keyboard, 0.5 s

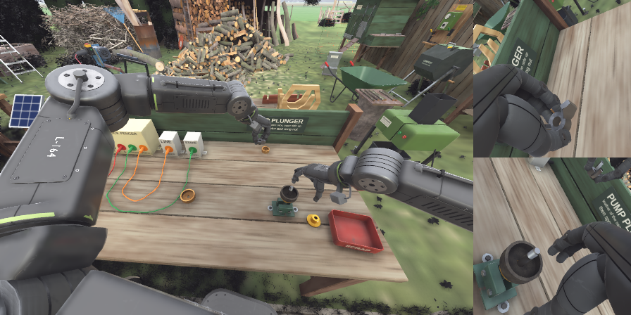R 211 411 278, 0 100 1, -52 -1 85, 67, tips 12 -1 105, 20 79 105, 5 79 106, -8 34 56, -18 33 50. L 84 358 450, 0 100 0, -81 0 -58, 14, tips 13 -24 104, 20 -51 105, 5 -50 105, -9 -36 47, -18 -35 43. Base. Camera 571, 0 70 71, 100 0 0

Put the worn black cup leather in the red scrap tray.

R> a19 f42 w9 x5 thumb 0 5 0 index 0 -2 1 middle 0 -3 0 ring 0 0 -1 L> x14
